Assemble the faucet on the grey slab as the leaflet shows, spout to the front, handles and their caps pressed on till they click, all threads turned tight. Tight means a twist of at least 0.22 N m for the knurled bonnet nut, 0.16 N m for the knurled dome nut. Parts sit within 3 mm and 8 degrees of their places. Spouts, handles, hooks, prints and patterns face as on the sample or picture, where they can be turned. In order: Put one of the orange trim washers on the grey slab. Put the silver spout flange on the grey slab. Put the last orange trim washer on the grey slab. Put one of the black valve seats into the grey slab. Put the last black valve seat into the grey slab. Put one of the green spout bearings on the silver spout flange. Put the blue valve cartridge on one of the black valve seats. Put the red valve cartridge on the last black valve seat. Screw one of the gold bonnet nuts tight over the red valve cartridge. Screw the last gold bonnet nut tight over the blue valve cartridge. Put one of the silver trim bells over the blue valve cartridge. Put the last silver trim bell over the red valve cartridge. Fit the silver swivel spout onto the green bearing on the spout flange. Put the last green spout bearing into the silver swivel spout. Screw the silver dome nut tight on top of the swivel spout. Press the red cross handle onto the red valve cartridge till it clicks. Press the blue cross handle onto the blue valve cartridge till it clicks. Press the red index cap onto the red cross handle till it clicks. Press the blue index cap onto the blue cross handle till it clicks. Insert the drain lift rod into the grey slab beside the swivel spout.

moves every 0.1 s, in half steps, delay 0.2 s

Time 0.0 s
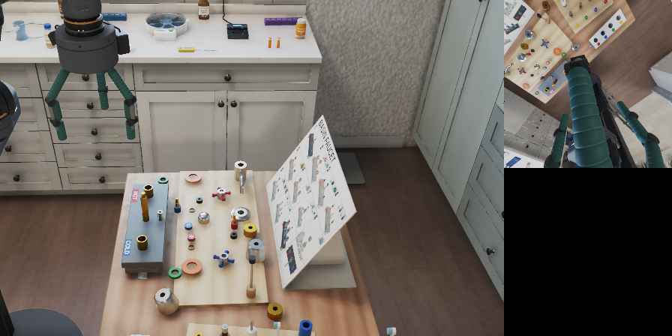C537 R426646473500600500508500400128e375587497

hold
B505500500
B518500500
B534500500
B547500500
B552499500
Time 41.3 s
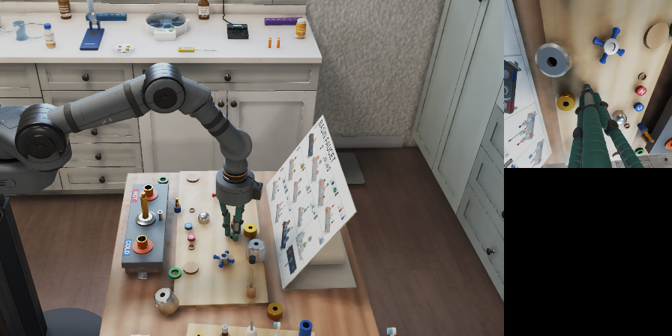C537 R491766529500600500433500425018e450651520

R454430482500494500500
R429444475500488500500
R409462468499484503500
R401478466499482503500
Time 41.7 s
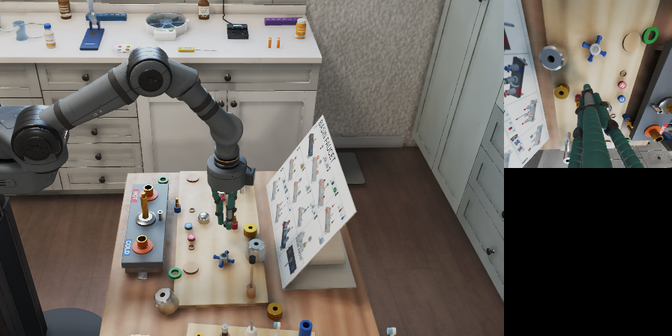C537 R484752527501600500436501423018e444639518

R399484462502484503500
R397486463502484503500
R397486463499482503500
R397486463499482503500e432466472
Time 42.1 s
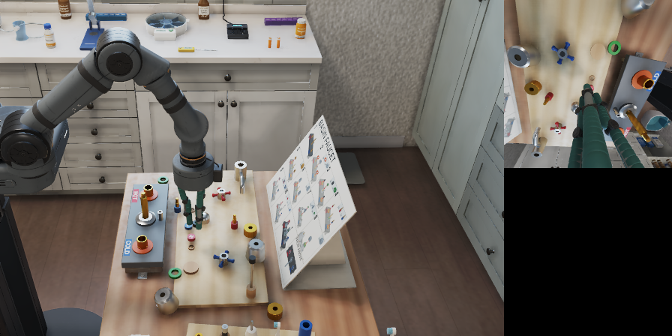C537 R463747519501600500447501415019e430627512

R400486464499484503500e432470472
R409488468501484502500
R424496474501486502500
R449512482499492503500
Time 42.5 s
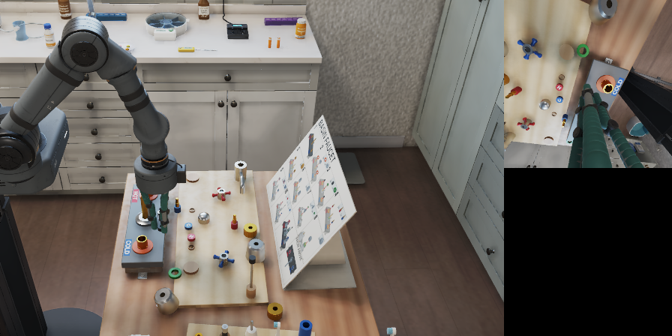C537 R442744511501600500458500409018e415620506

R472524490499496503500
R491520496
hold
R500500500
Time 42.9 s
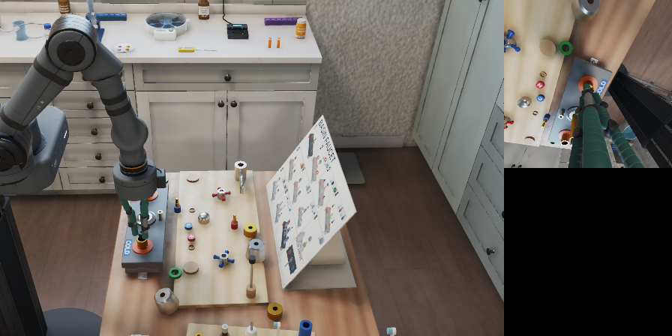C537 R432747508500600500464500407018e410618503

hold
R500502500
R500506500
R500512500
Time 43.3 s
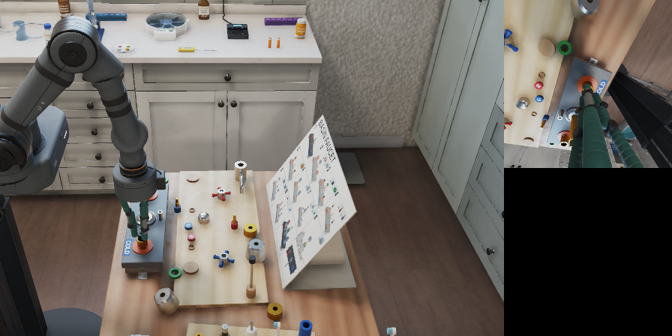C537 R432747508500600500464500407018e411619503

R500514500
R500514500
hold
hold
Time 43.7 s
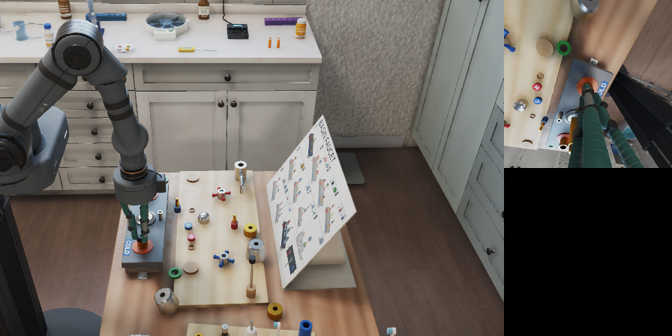C537 R432750507500600500463500407018e412620504

hold
hold
R500500500500500500510
R500500500500500500508
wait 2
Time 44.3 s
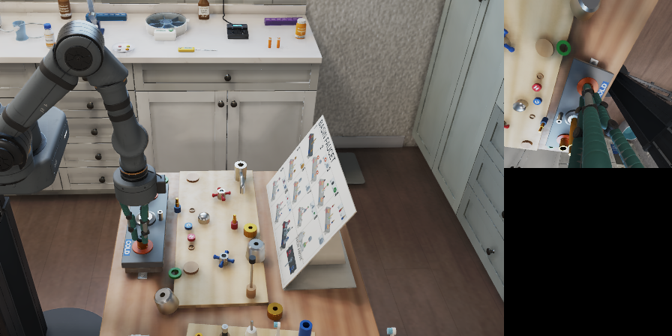C537 R432750508500600500463500407018e413621504

hold
hold
R503488501
R505476502
R517480502
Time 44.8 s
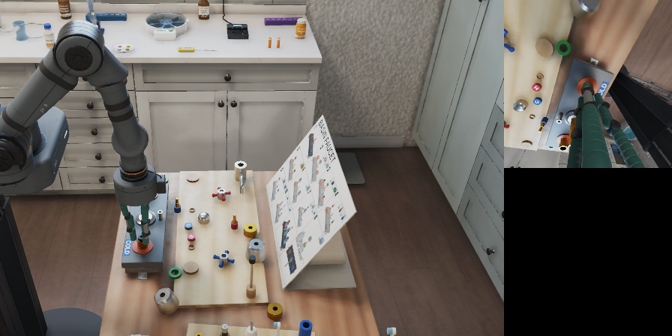C537 R432750508500600500463500407026e413621504

R527494503
R527508503
R515518503
R504524500
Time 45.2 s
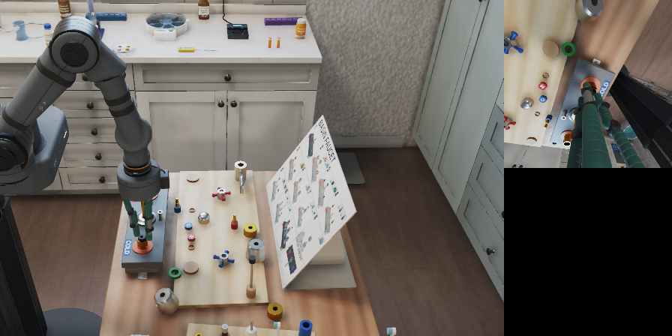C537 R435747508500600500463500407026e412619504

R502524499
R500526500
R502524499
R502516499
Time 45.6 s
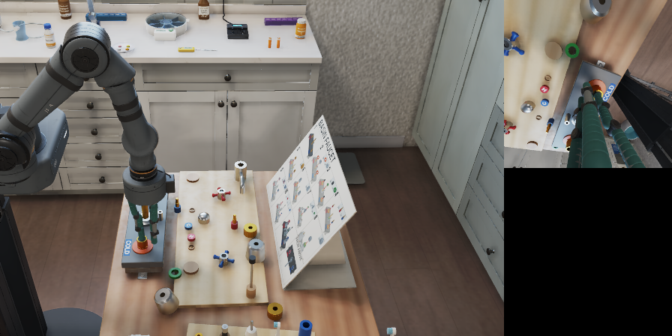C537 R437751508500600500463500407026e417622504

hold
hold
R501490497
R503472496501500497522
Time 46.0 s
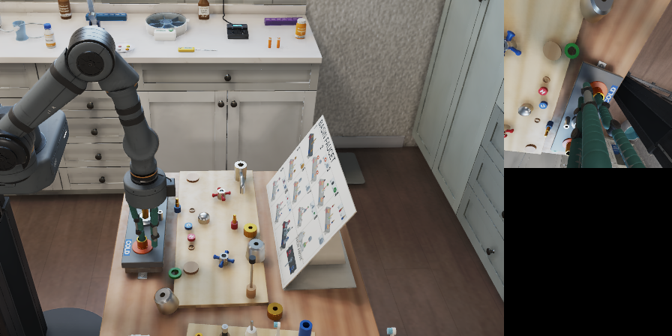C537 R437753508499600500463500407026e418624505

R512462489502496499500
R522464478500492500500
R543480462500486500500
R557496450500480500500
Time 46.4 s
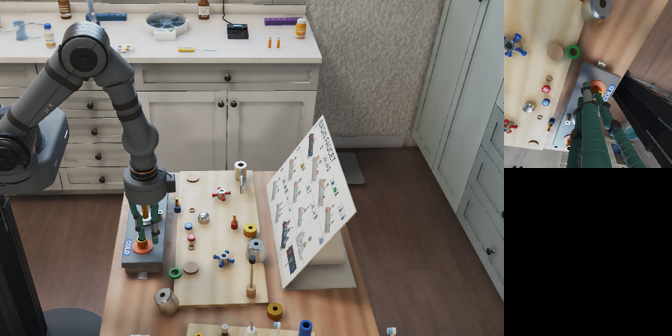C537 R438748507500600500465500406031e415621503

R558512447498476501500
R550524454497478499500
R535536469499486498500
R520544482
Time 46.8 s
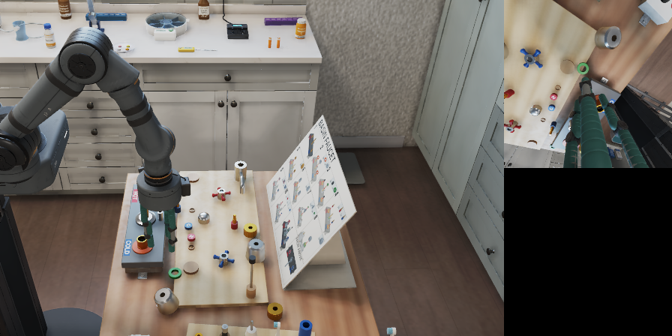C537 R449747498499600500477500403048e419622497

R507534492
R503518496
R500506500
hold
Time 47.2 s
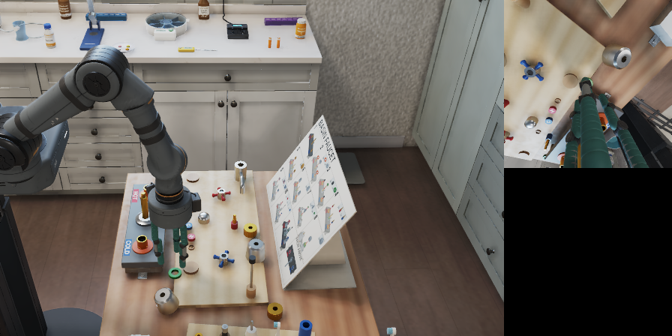C537 R454754493500600500484500401048e425629494

hold
hold
hold
R500514500
R500530500
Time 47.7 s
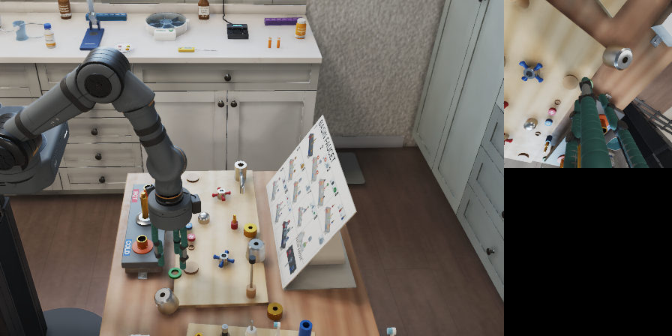C537 R454755493500600500483500401048e426630494

R500542500
R501544502e513534499
R501538502
R500526500
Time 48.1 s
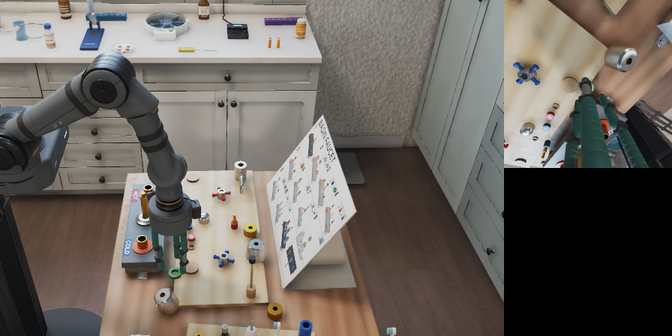C537 R454761493500600500483500401048e429634494

hold
R500504500500498500479
R500500500500500500500
R500500500500502500500
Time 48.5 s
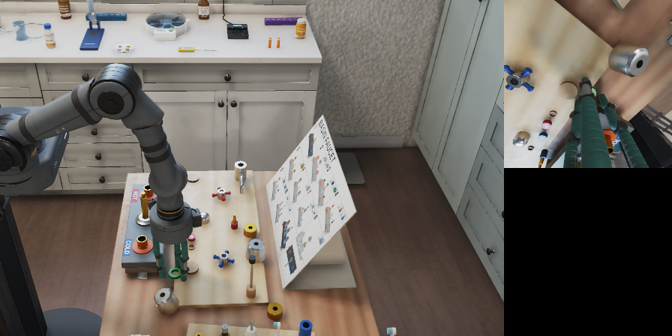C537 R454767493500600500483500401048e431639494

hold
hold
hold
R500478500
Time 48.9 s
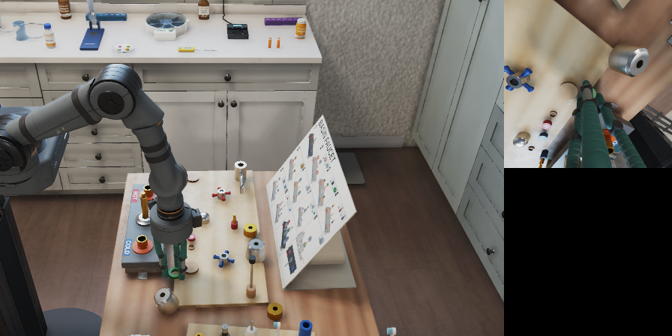C537 R454767494500600500483500401033e431639494

R500454500
R497426504
R493408508
R484406525
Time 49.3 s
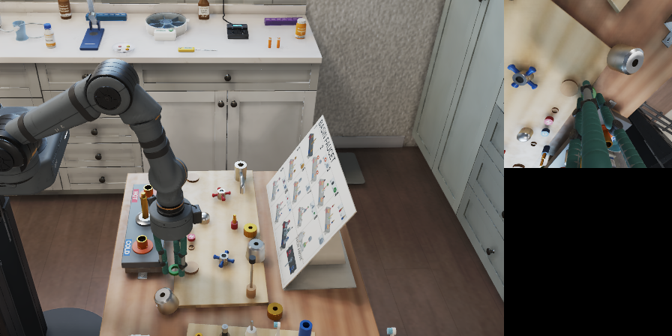C537 R454762493500600500483500401032e428635494

R474416544
R463434566
R455450580
R449460585
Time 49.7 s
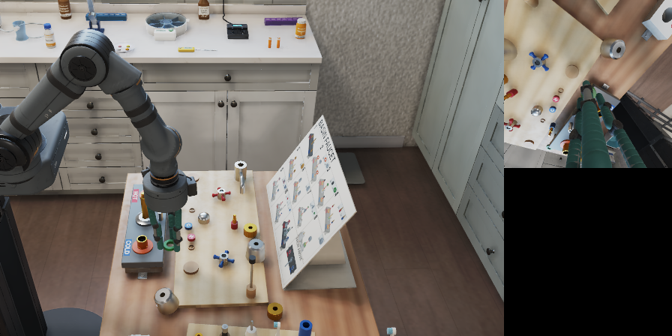C537 R451743498501600500483500401032e417621498

R447464586
R448464588
R449466585
R457476574
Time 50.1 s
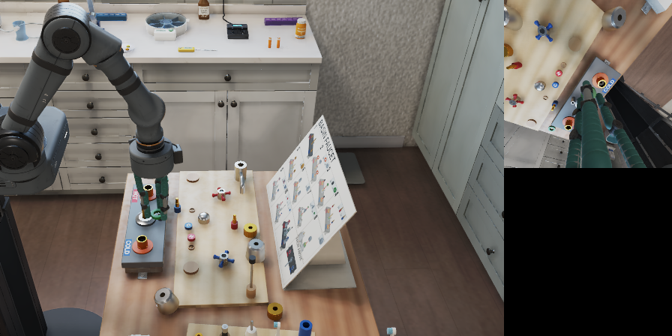C537 R441733516501600499483499401032e406612507

R464488559
R477508540
R487524521
R495522507
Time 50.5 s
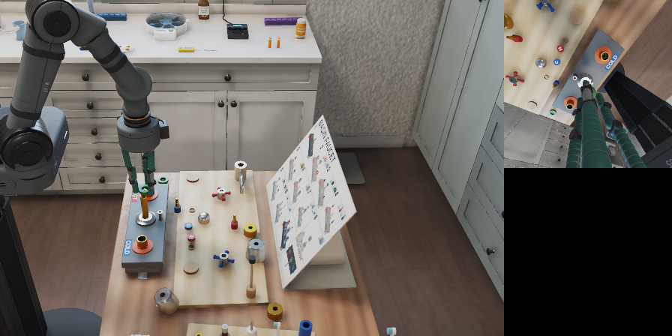C537 R431728531501600499483499401032e399608513

R499508503
hold
hold
R500514500
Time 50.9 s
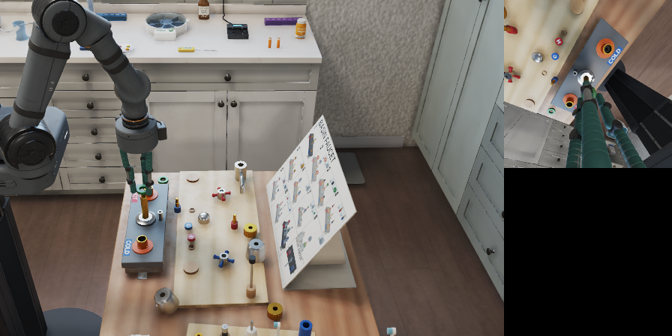C537 R430731534500600500483500401032e401609516

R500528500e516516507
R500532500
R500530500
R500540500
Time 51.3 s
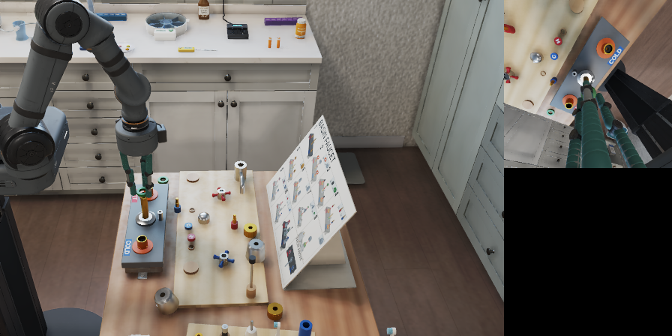C537 R430734534500600500483500401032e403611517

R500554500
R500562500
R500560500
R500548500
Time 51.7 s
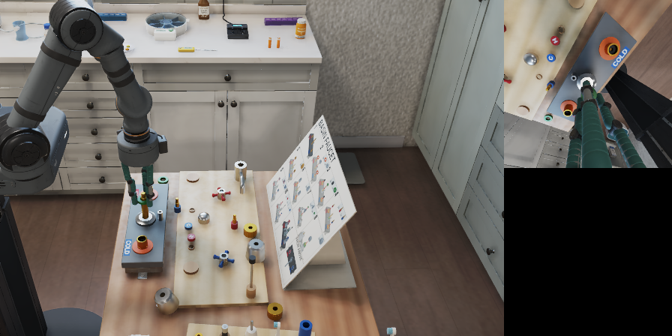C537 R430743534500600500483500401031e409616521

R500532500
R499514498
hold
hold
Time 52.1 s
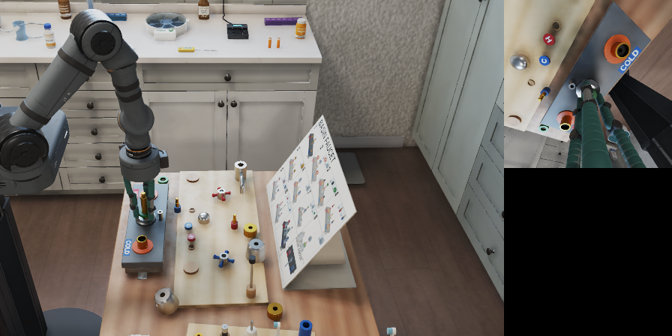C537 R430754534500600500483500401031e416624525

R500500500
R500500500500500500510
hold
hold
